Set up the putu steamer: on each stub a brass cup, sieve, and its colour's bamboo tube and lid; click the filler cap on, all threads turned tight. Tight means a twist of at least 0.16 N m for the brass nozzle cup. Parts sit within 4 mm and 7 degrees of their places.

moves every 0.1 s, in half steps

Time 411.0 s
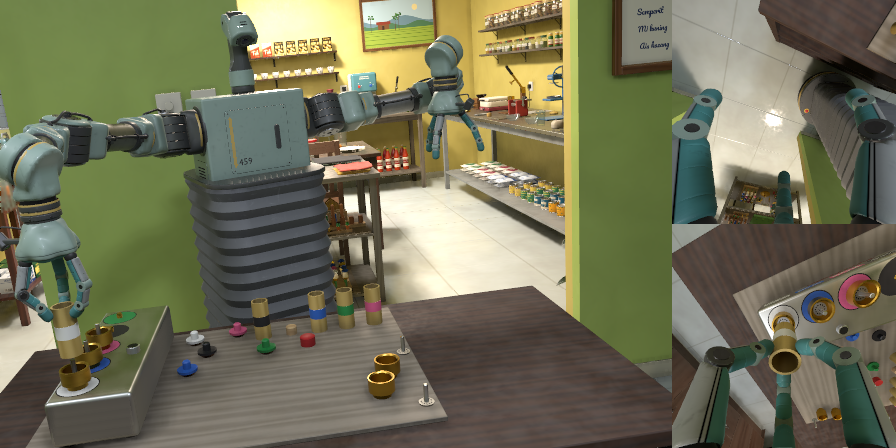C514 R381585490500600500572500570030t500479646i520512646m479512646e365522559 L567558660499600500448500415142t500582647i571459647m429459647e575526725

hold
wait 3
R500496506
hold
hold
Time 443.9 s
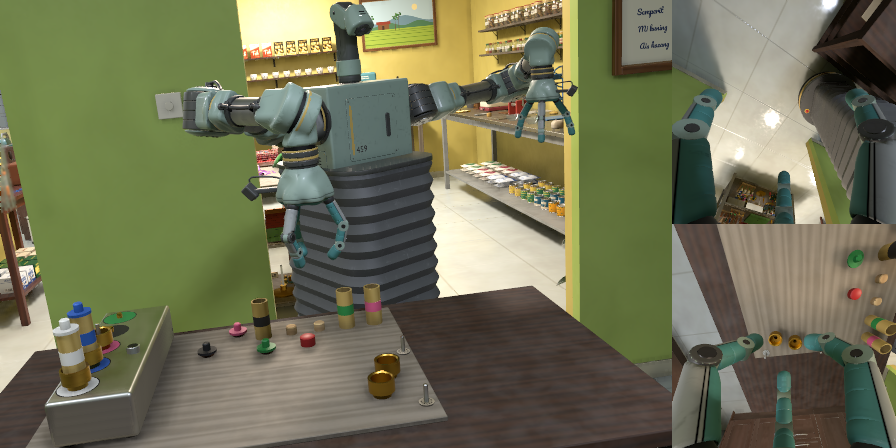C514 R483577507500600501548500588059t500462647i532518647m468518647e437516560 L638558690500600500464500407142t500582647i571459647m429459647e634526755

R572578482500460500500i505503500
R577596479499458499500
R574608479499458499500
R566614482499458499500
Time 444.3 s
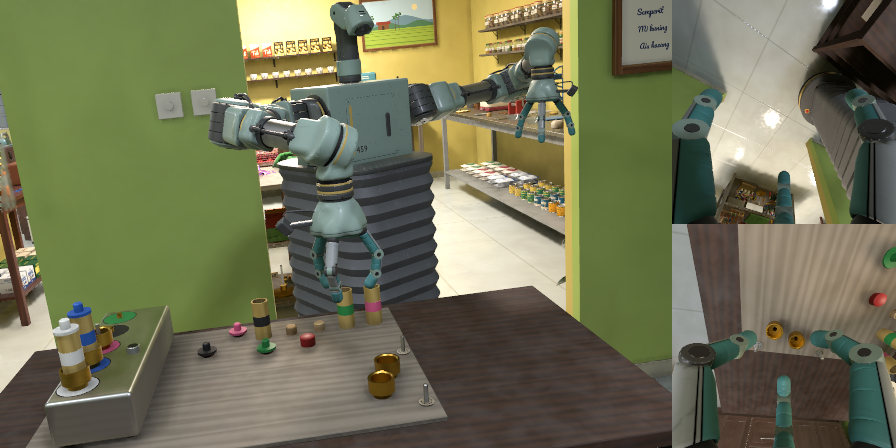C514 R495590504500600501528499596069t500457647i537521647m463521647e451523556 L638559690500600500464500407142t500582647i571459647m429459647e634526755

R556618487499458499500
R545620490499458499500
R532612492499460499500
R520600496499460499500
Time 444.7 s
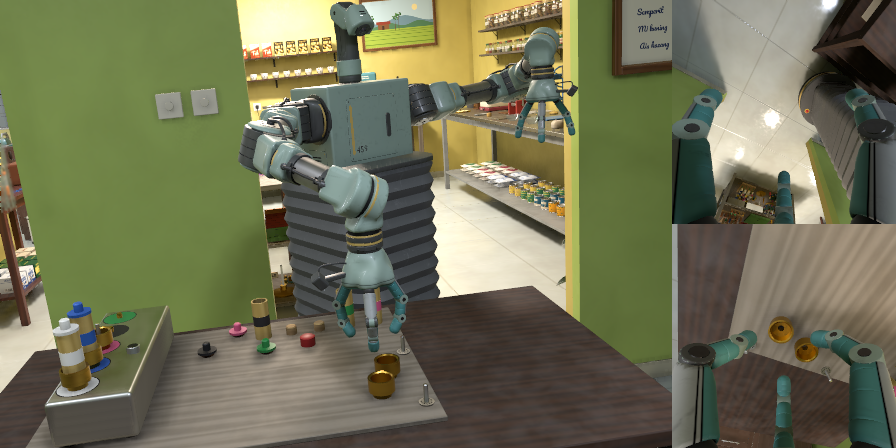C514 R506614501500600501499499600069t500457647i537521647m463521647e463536554 L638559690500600500464500407142t500582647i571459647m429459647e634526756

R508574500499468499500
R501550501499478501500
R499524501499488501500
R499510501
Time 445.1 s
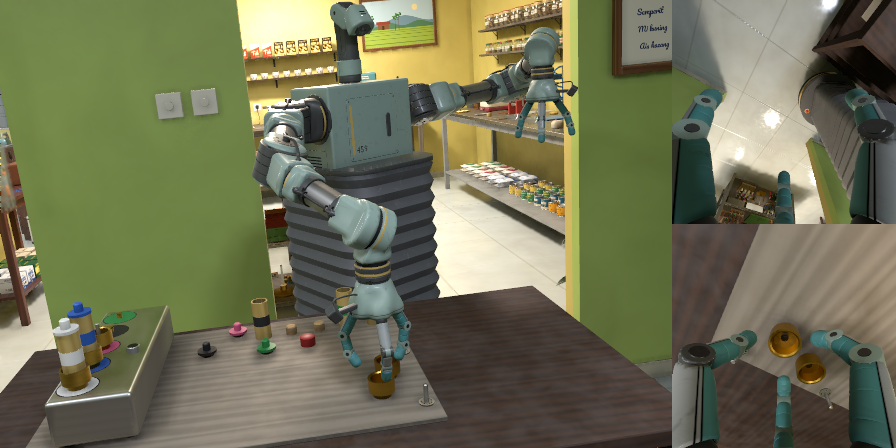C514 R507625500499600501483499599069t500457647i537521647m463521647e468543555 L638558690500600500464500407142t500582647i571459647m429459647e633526756

R497500503499498499500
hold
hold
hold
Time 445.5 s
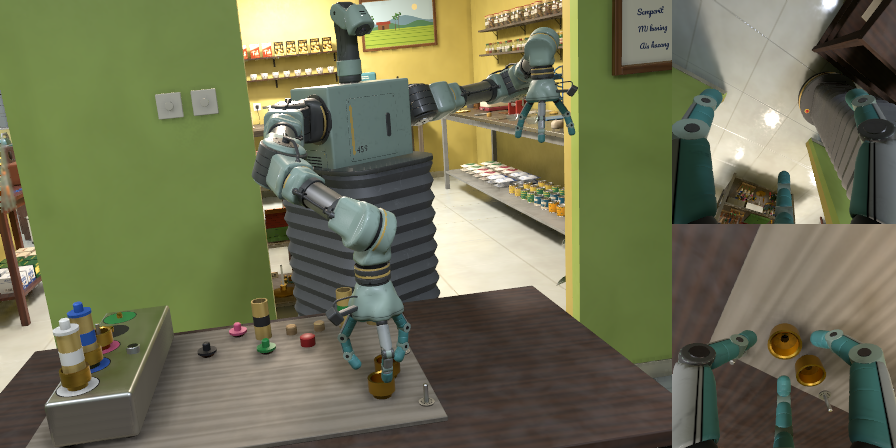C514 R507625500500600500482500598069t500457647i537521647m463521647e468543555 L638559690500600500464500407142t500582647i571459647m429459647e633526756

R499498501
hold
R497504503t500505500i496498500m504498500
R497512503
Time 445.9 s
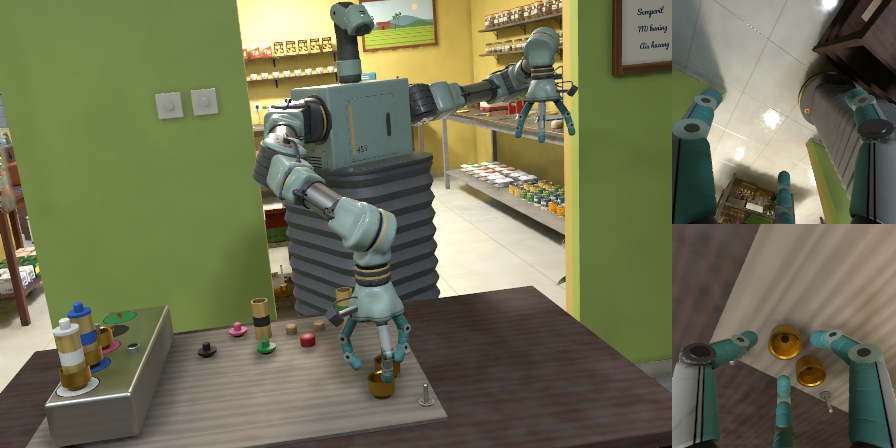C514 R507626500500600500482500598066t500459647i535520647m464520647e468543555 L638559690500600500464500407142t500582647i571459647m429459647e634526756

R497522503t500505500i496498500m504498500
R497528503t500505500i495497500m504498500
R497528503t500505500m504498500
R497522503500500500500t500505500i495497500m504497500
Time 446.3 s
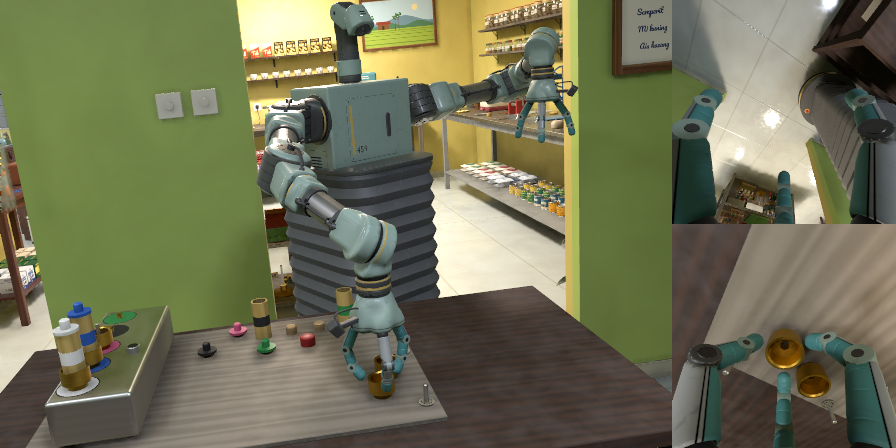C514 R507631500500600500482500598054t500466647i530517647m469518647e470547555 L638559690500600500464500407142t500582647i571459647m429459647e634526755

R499512501t500505500i495497500m504497500
R497506503t500505500i495497500m504498500
Rt500505500i495497500m504498500
Rt500505500i495497500m504498500
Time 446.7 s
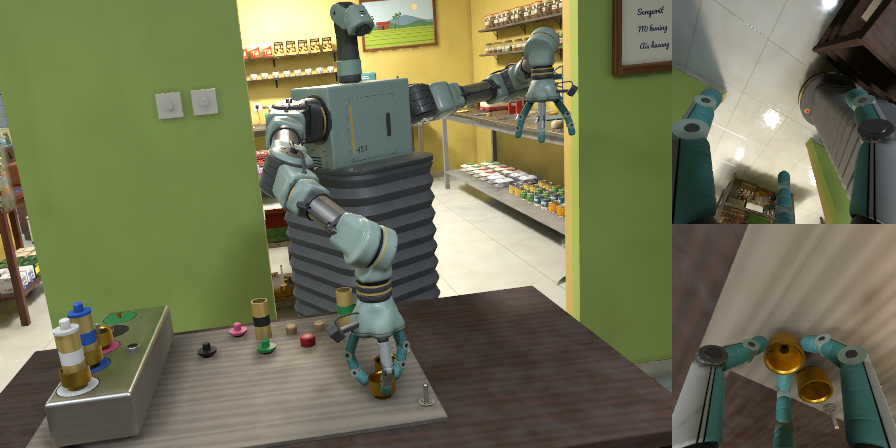C514 R507633500500600500482500598044t500471647i526515647m473515647e471548556 L638559690500600500464500407142t500582647i571459647m429459647e634526755

Rt500500499i500500499m504498500
Rt500506498i492495497m507496497
Rt500512495i485491493m515492493
Rt500518493i478487489m520488490
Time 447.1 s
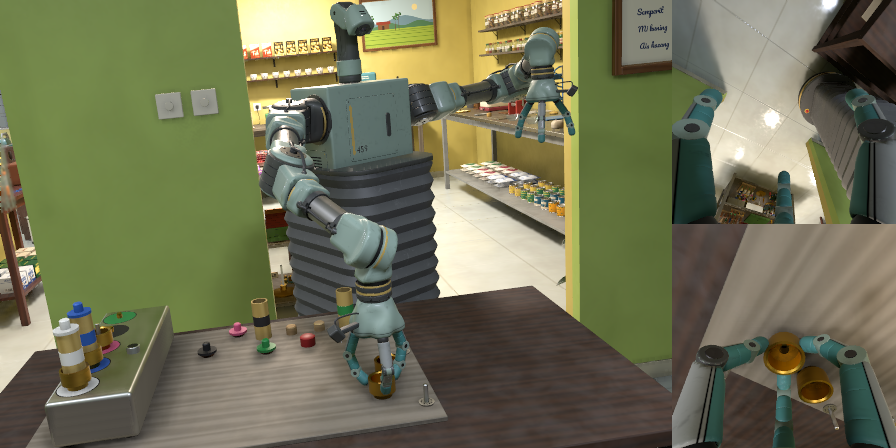C514 R507633500500600500482500598041t500472646i525514646m475514646e471548556 L638559690500600500464500407142t500582647i571459647m429459647e634526756

R497496503i479488490
Rt500516494
hold
Rm520490492
hold
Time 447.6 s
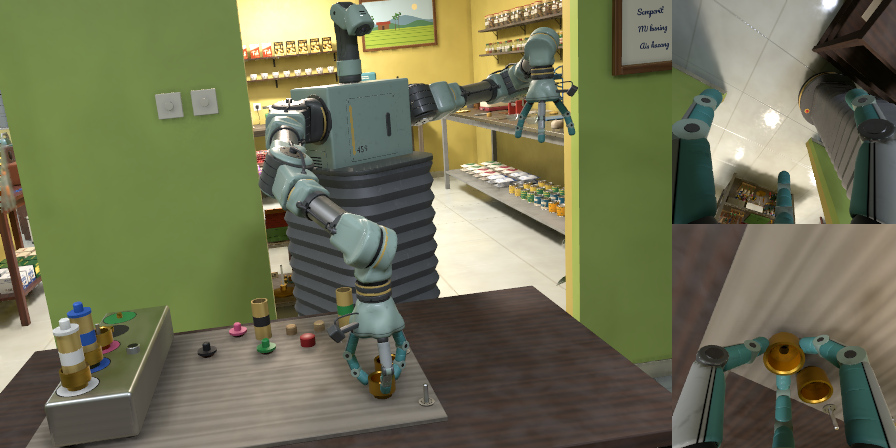C514 R507633500500600500482500598040t500472646i524514646m475514646e470548556 L638559690500600500464500407142t500582647i571459647m429459647e633526756

hold
R493478504500492500500
R483458509500482500500
R453442519500468500500
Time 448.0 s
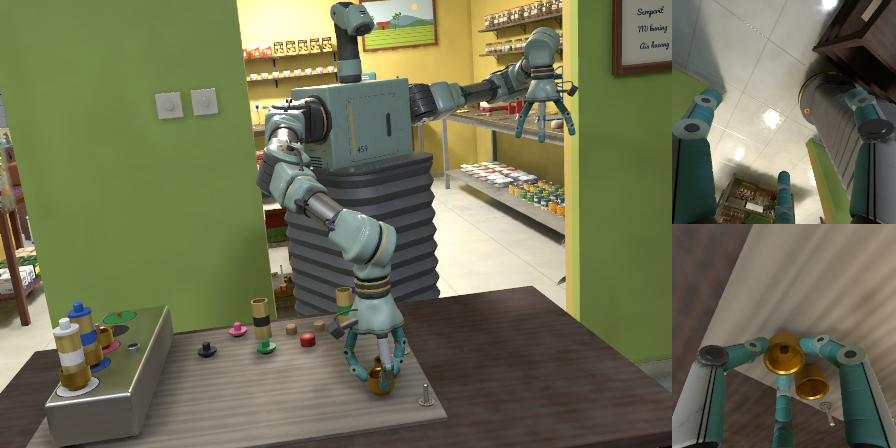C514 R506630501500600500478500598040t500473646i524514646m475514646e468546555 L638559690500600500464500407142t500582647i571459647m429459647e633526756

R422438531500456500500
R394442541500448500500
R380450547501444499500
R373460548501444499500i481487491m520490491
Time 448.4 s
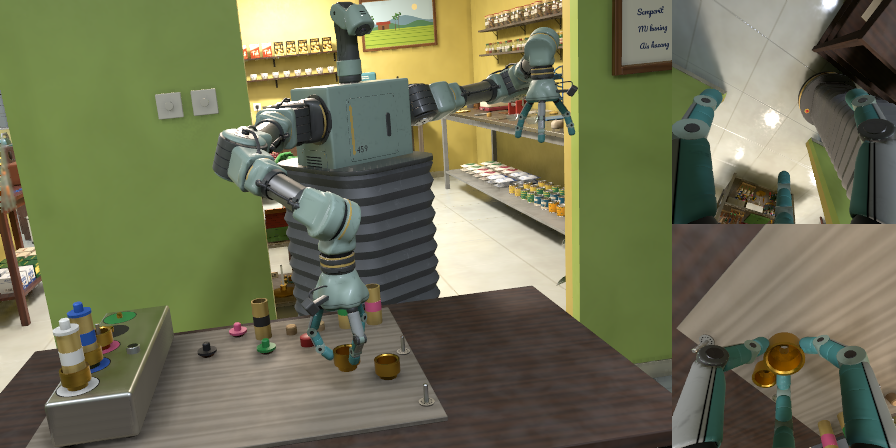C514 R490620507499600500451500587040t500473646i524514646m475514646e446537557 L638558690500600500464500407142t500582647i571459647m429459647e633526756

R371464547501444499500
R371468547500444500500
R373468548500444500500
R372470550501444501500
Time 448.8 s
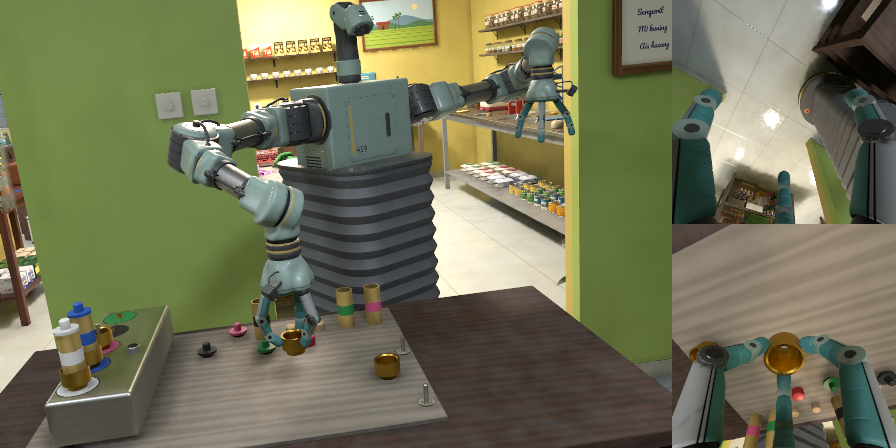C514 R467615515500600499424500565040t500473646i524514646m475514646e423532565 L638558690500600500464500407142t500582647i571459647m429459647e634526755

R372470550501444501500
R372472550501444501500
R372472550500444500500
R373470548500444500500
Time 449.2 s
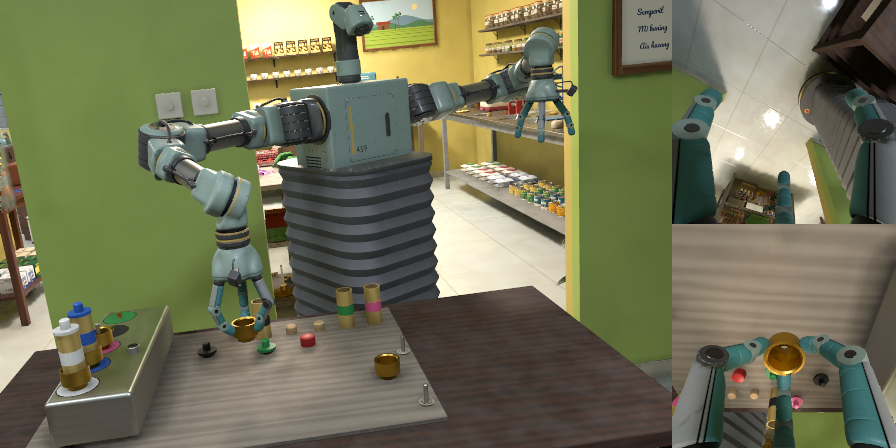C514 R445610523500600500407500536040t500473646i524514646m475514646e405532579 L638558690500600500464500407142t500582647i571459647m429459647e634526755

R371470547500444500500
R371470547501444501500
R373470548500444500500e441522584
R373470548500444500500e446524584
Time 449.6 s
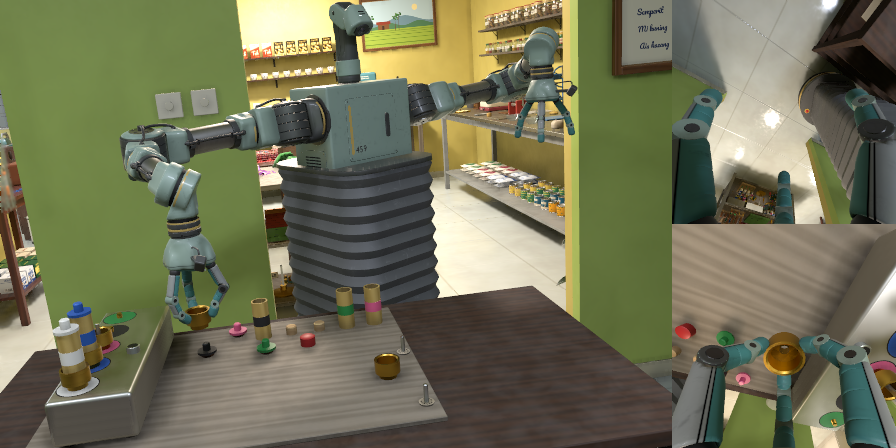C514 R422605531500600500400500502040t500473646i524514646m475514646e391535594 L638558690500600500464500407142t500582647i571459647m429459647e634526755

R372470550500442500500
R370472549501442501500
R370474549500442503500
R371478547499444501500
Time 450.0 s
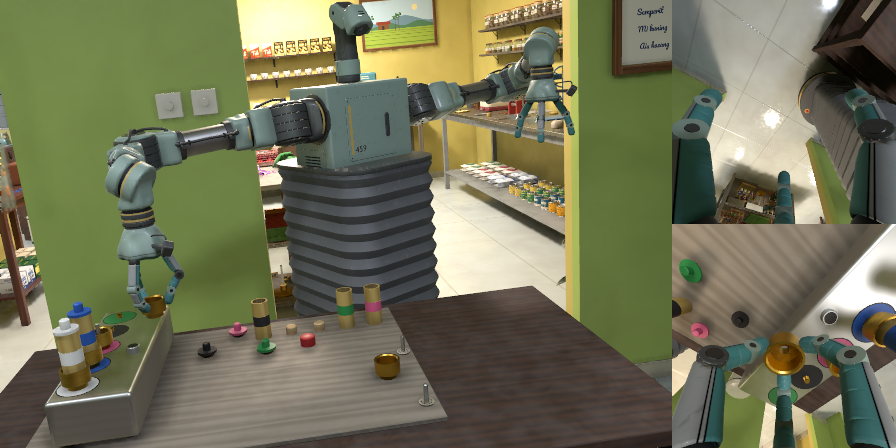C514 R399601540500600500405500468040t500473646i524514646m475514646e384536608 L638558690500600500464500407142t500582647i571459647m429459647e634526755

R376484548499444501500e476490555
R388496544500444500500e483494544
R406510536501444501500e490498534
R440522523500454500500
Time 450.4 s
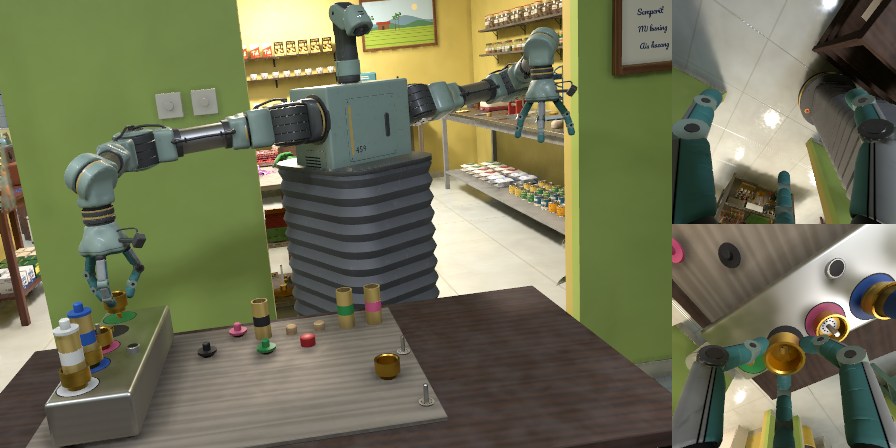C514 R379600547501600500421500438040t500473646i524514646m475514646e380535617 L638558690500600500464500407142t500582647i571459647m429459647e634526755

R469528512499468501500
R489520506500482500500
R497508503
hold
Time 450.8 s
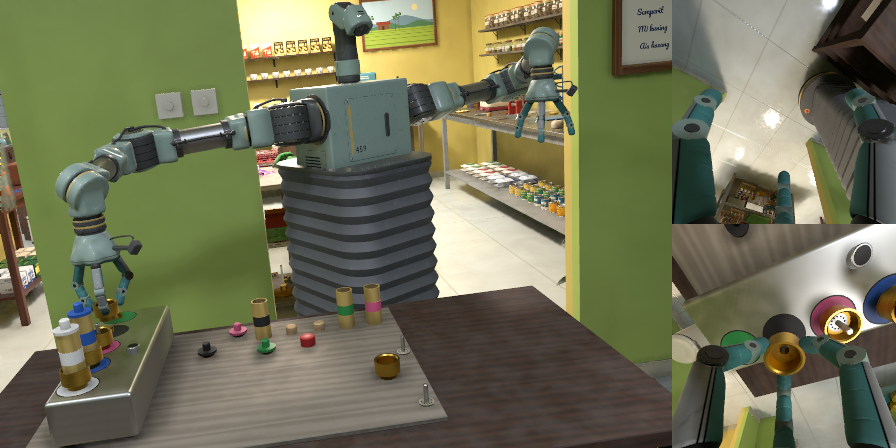C514 R374604548501600500432500427040t500473646i524514646m475514646e380536618 L638558690500600500464500407142t500582647i571459647m429459647e634526755

hold
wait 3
R503496503
hold
hold
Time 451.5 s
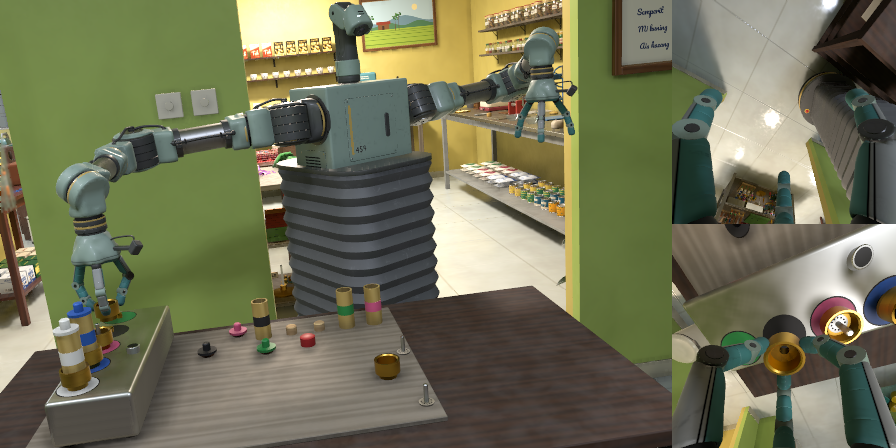C514 R375604548500600500432500427040t500473646i524514646m475514646e380536618 L638558690500600500464500407142t500582647i571459647m429459647e634526755

hold
R500502503
R499510501
R499516501
R500518503
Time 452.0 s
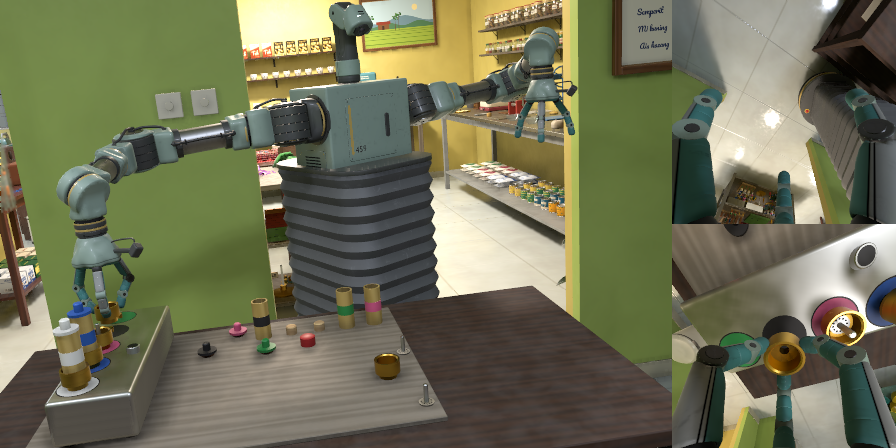C514 R375606549500600500432500427040t500473646i524514646m475514646e380536618 L638558690500600500464500407142t500582647i571459647m429459647e634526755

R500516503
R500514503
R500510503
R501508501499508501500
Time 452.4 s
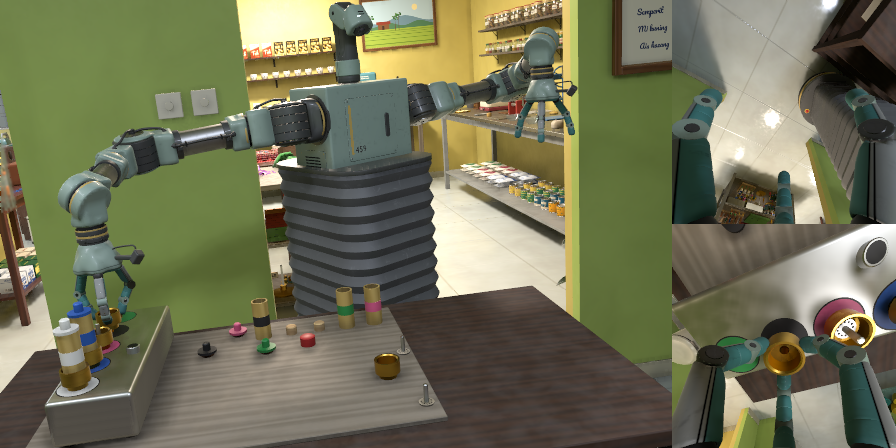C514 R375609549500600500432500427040t500473646i524514646m475514646e380537618 L638558690500600500464500407142t500582647i571459647m429459647e634526755

R501504501499546501500e500514503
R500500503500590500500m519488491
R500498503500622500500e501524501
R500498503500634500500
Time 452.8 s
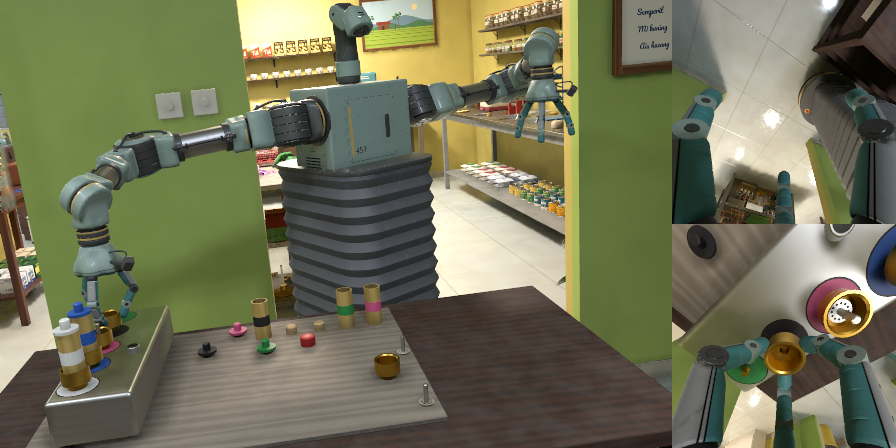C514 R375610548500600500407500462040t500473646i525514646m475515646e380540618 L638558690500600500464500407142t500582647i571459647m429459647e634526755

R500498503500636500500e503528503
R500498503500636500500
R499498504500636500500
R499500504500636500500e504528501
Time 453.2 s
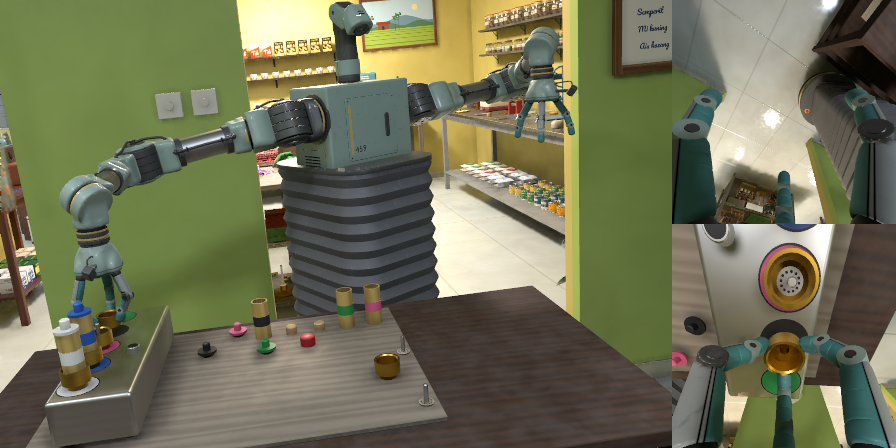C514 R375610548500600500410500543040t500473646i525514646m475514646e381544618 L638558690500600500464500407142t500582647i571459647m429459647e634526755

R500500503500638500500
R500500503500638500500e506532500
R500498503500636500500
R500500503500636500500
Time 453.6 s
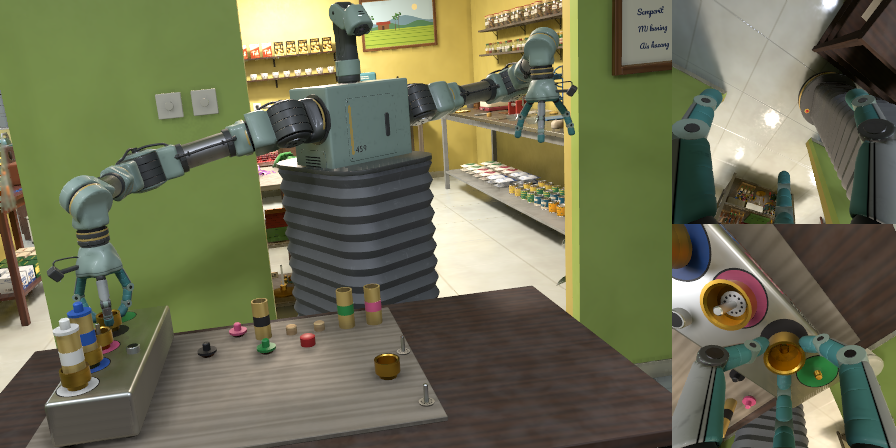C514 R375610548499600500471500596040t500472646i525513646m476514646e381549618 L638558690500600500464500407142t500582647i571459647m429459647e634526755

R502500504500636500500
R502498504500636500500e503510500
R502498504501636499500
R502500504501636499500e501502499
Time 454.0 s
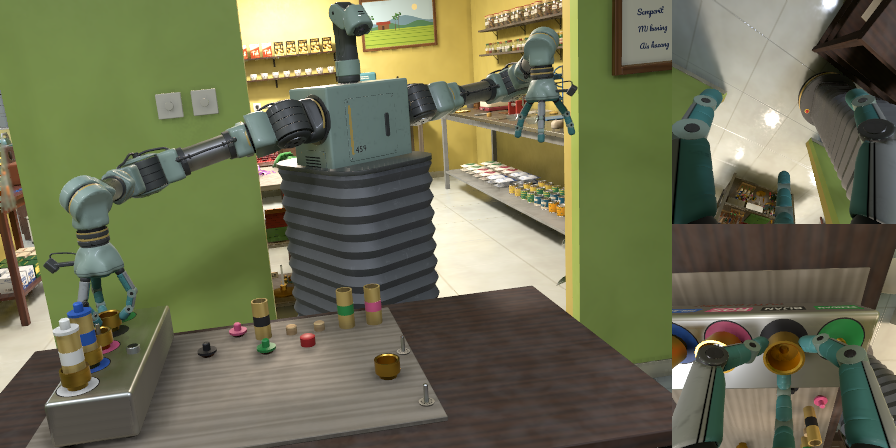C514 R375610548499600500551500586040t500472646i525513646m476514646e382551618 L638558690500600500464500407142t500582647i571459647m429459647e634526755

R500500503499636499500
R502498504500636500500e500500500
R502498504500636500500e500500500
R500500503501636499500i480490491m518489491e500496500
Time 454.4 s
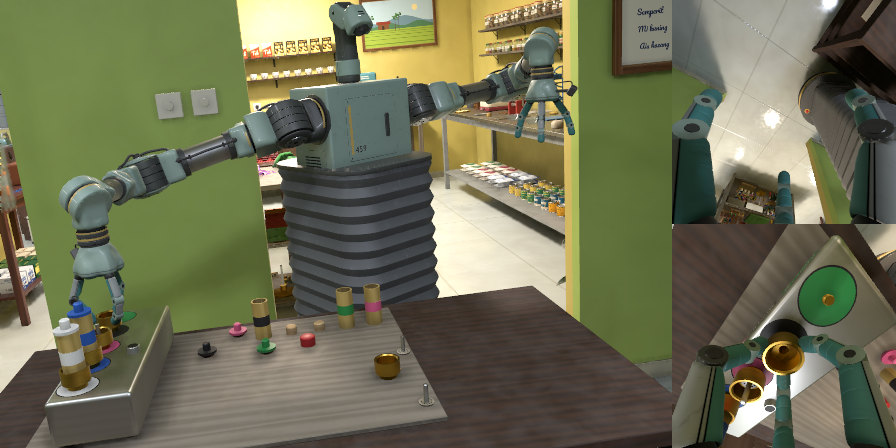C514 R375610548500600500598500520040t500472646i524513646m475513646e382551618 L638558690500600500464500407142t500582647i571459647m429459647e634526755

R500500503500636500500
R500498503500636500500e500500500
R500498503500636500500e500500503
R500498503499636499500e499498501
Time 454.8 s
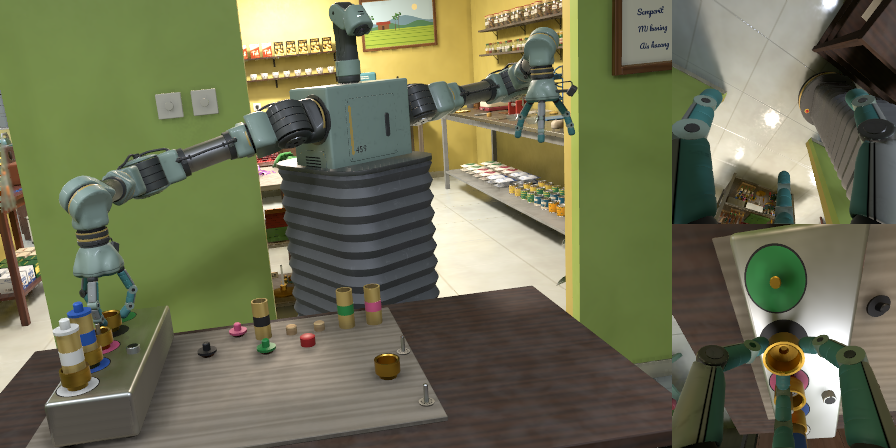C514 R375610549500600500581500441040t500472646i524514646m474513646e382551618 L638558690500600500464500407142t500582647i571459647m429459647e634526755

R500500503499636499500e499500501
R500500503499636499500
R500498503500636500500i481488491m520489491
R500498503500634500500e508530497
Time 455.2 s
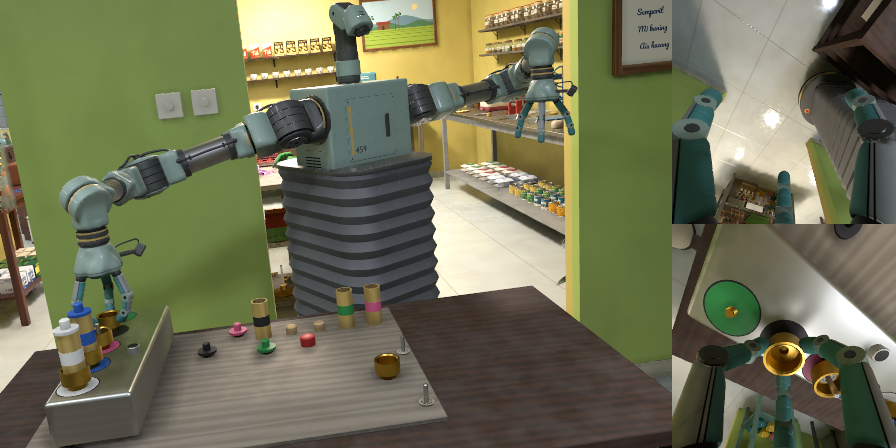C514 R375610549500600500511500401040t500473646i524514646m475514646e382553619 L638558690500600500464500407142t500582647i571459647m429459647e634526755

R500500503500618500500
R500500503500600500500
R500498503500586500500e514536494
R500498503500564500500e518544492
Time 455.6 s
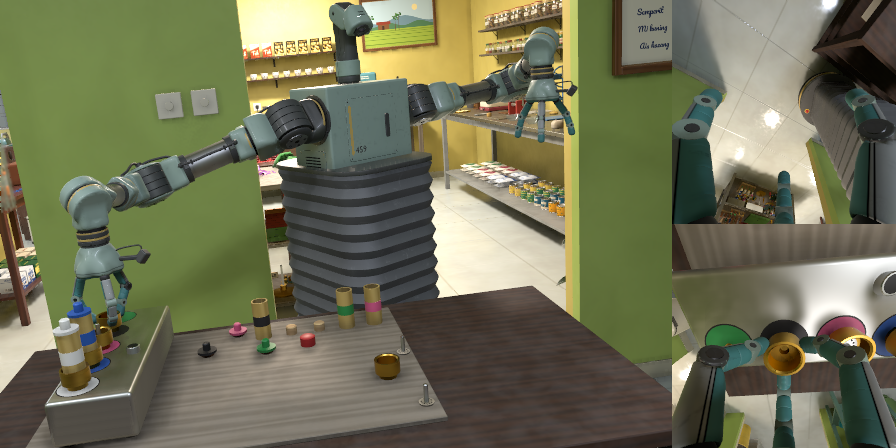C514 R375610548500600500448500415040t500473646i524514646m475514646e384558618 L638558690500600500464500407142t500582647i571459647m429459647e634526755

R500500503500536500500
R500500503500514500500
hold
hold
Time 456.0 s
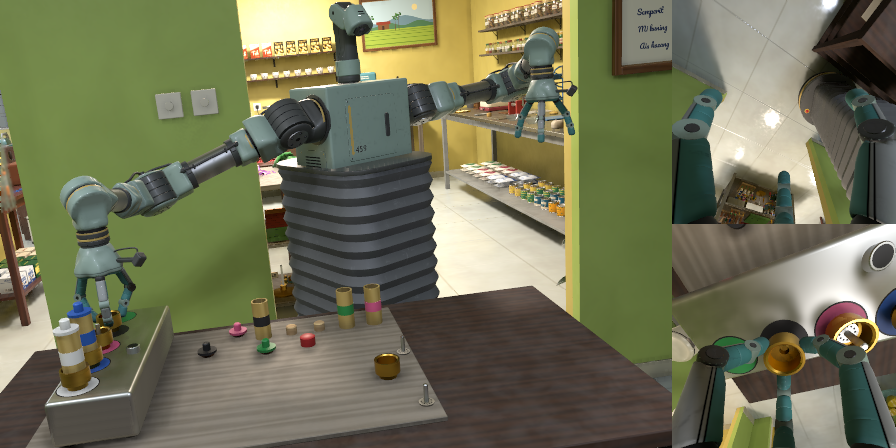C514 R375610548500600500434500425040t500473646i524514646m475514646e386562617 L638558690500600500464500407142t500582647i571459647m429459647e634526755

Ri482488491m519489491
R500500503500496500500t500507498i491494497m509494497
R500500503500486500500t500499500i500500501m500500501
R500500503500448500500t500498500i501501500m499501500
R499500501500408500500t500497500i502501500m498501500
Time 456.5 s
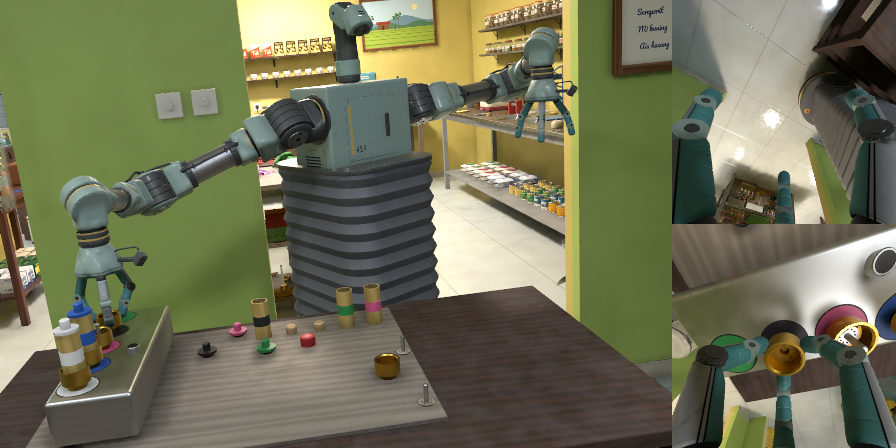C514 R375610549500600500442500419043t500471646i525515647m473515647e385561617 L638558690500600500464500407142t500582647i571459647m429459647e634526755

R499498501500380500500t500497500i503501499m498502499
R499496501500372500500e482444508
R500496503499370499500
R501496501499370499500t500498500i502501500
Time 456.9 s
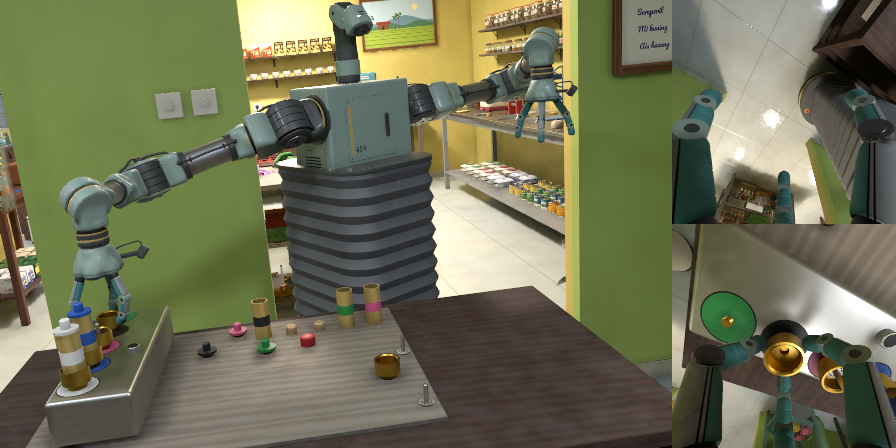C514 R375611549500600500513500401049t500468646i528516646m471517646e382553618 L638558690500600500464500407142t500582647i571459647m429459647e634526755

R501496501499372499500
R500496500499372501500m499500500e494470497
R499498501499372501500
R499498501500370500500m500500501e498480496
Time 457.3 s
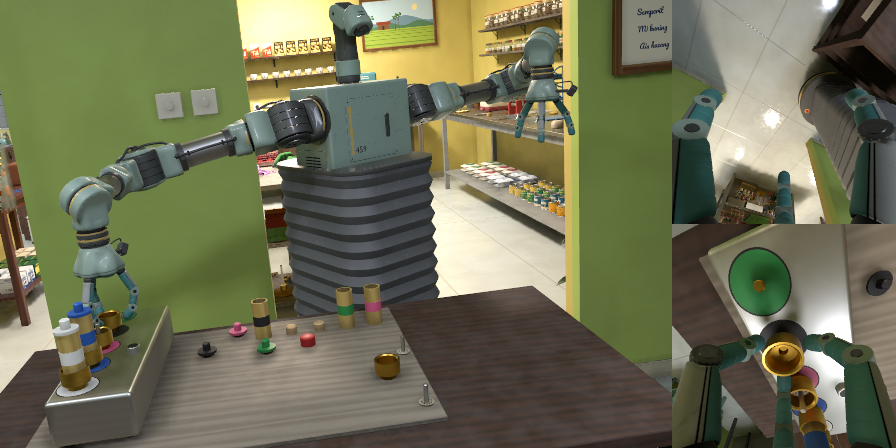C514 R375611548500600500573500432051t500467646i529517646m471517646e381547618 L638558690500600500464500407142t500582647i571459647m429459647e634526755

R500496503500370500500
R500496503500370500500
R500496503500370500500e498476496
R500498503500370500500
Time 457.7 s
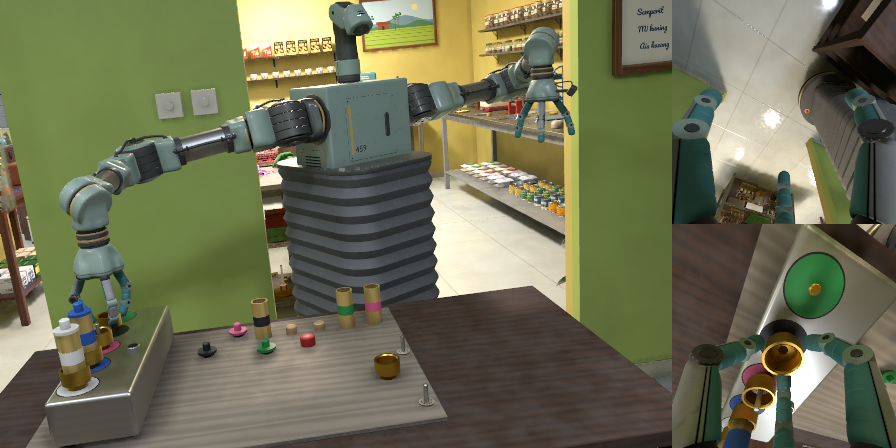C514 R375611548500600501599500515051t500467646i529517646m471517647e381542618 L638558690500600500464500407142t500582647i571459647m429459647e634526755

R500498503500370500500t500499500
R499498501500370500500e500482497
R499496501499370499500
R499496501499370499500
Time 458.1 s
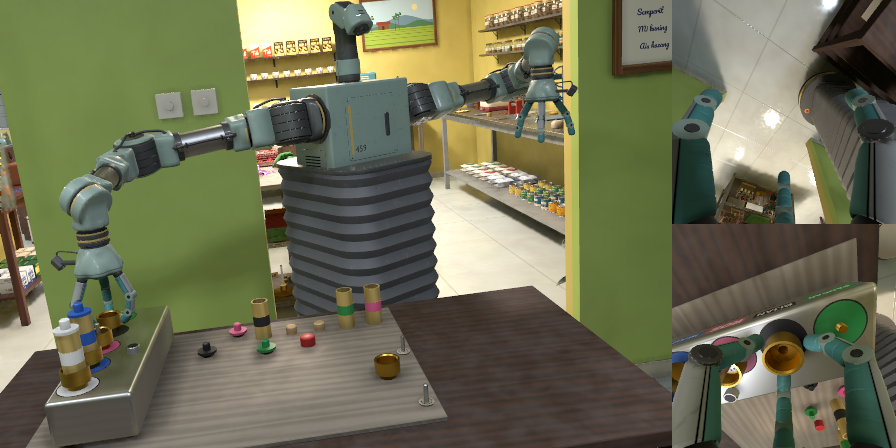C514 R375611548500600501559499581052t500466646i529517646m471517647e380539617 L638558690500600500464500407142t500582647i571459647m429459647e634525755

R500496503500370500500e500482494
R500498503499370501500
R500498503500372500500
R500496503499372499500e500486497
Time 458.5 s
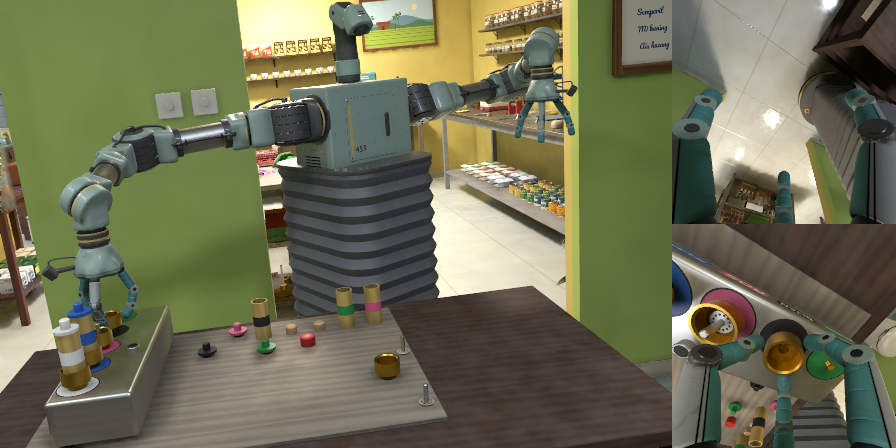C514 R375611548500600500483500599052t500466646i529517646m471517647e380535617 L638558690500600500464500407142t500582647i571459647m429459647e634526755

R500496503500370500500
R500498503500370500500e500488500
R500498503500370500500
R499498501499370499500e500488497
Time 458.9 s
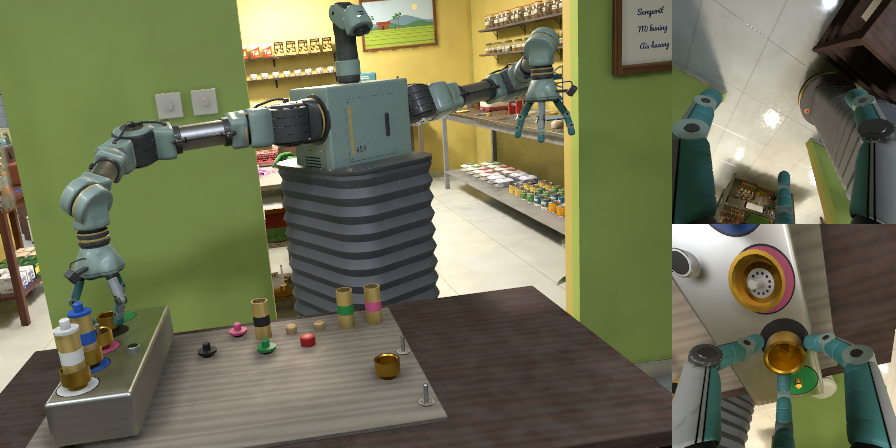C514 R375611549500600500418499557052t500466646i529517646m471517647e380532616 L638558690500600500464500407142t500582647i571459647m429459647e634526755

R499496501500370500500
R499496501500370500500e501488499
R501496501500370500500
R500498503499370499500e500494500
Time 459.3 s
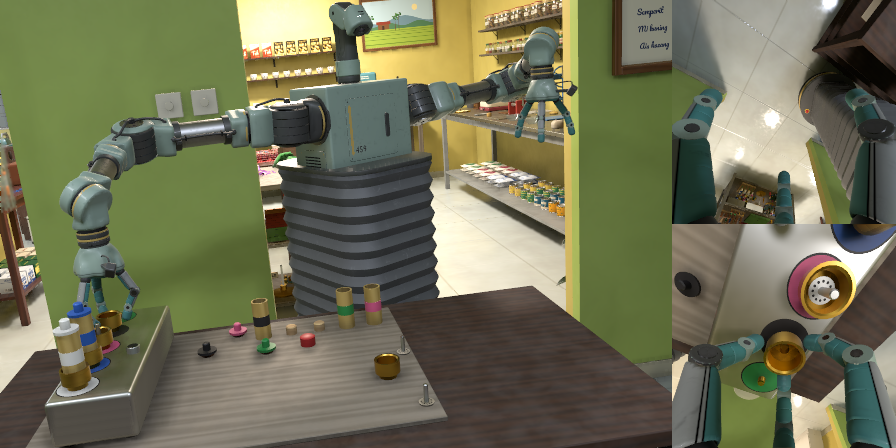C514 R375610548500600500402500482052t500466646i529517646m471517647e381530615 L638558690500600500464500407142t500582647i571459647m429459647e634526755

R500498503499370499500
R500498503500378500500
R499496501500414500500
Re500504500
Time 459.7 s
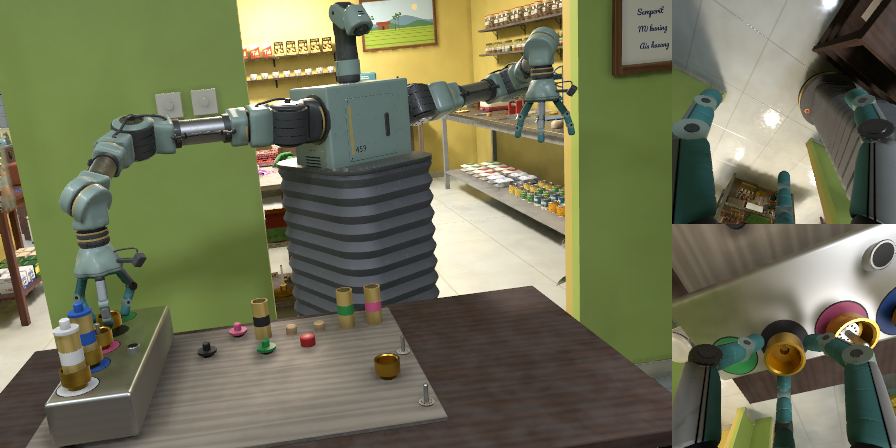C514 R375611549500600500438500421052t500466646i529517646m471517647e381528615 L638558690500600500464500407142t500582647i571459647m429459647e634526755

hold
R500498503
hold
Rt500504500i497498500m504498500
